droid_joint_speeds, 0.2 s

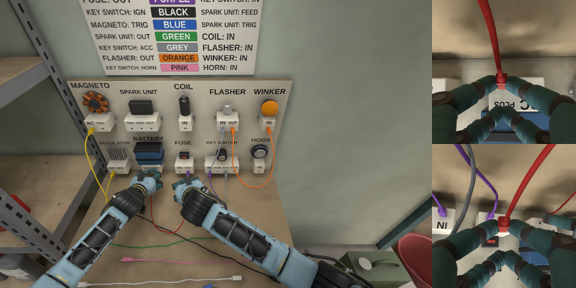R joints 33 0 -59 81 -7 -58 -44, 567 102 939, 74 28 -62, -35 94 0, 6, tips 19 -11 130, 19 11 130, -19 6 130, -19 -4 130. L joints 18 25 -28 78 -5 -27 -52, 656 244 888, 89 -4 -46, 5 100 2, 4, tips 18 8 129, 19 -13 130, -19 -5 131, -19 3 132. Torso joints 792. Base. Head 0 41. Camera 139 1 1500, 75 0 -66, 0 -100 0

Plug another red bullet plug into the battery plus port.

[0.00, 0.00, 0.00, 0.00, 0.00, 0.00, 0.00, 1.00, 0.000, 0.000, 0.000, 0.000, 0.000, 0.000, 0.000, 0.000, 0.000, 0.000, 0.000, 0.000, -0.02, -0.17, 0.14, -0.14, -0.31, 0.19, 0.09, 1.00, 0.000, 0.000, 0.000, 0.000, 0.000, 0.000, 0.000, 0.000, 0.000, 0.000, 0.000, 0.000, 0.000, 0.000, 0.000, 0.00, 0.00, 0.00]
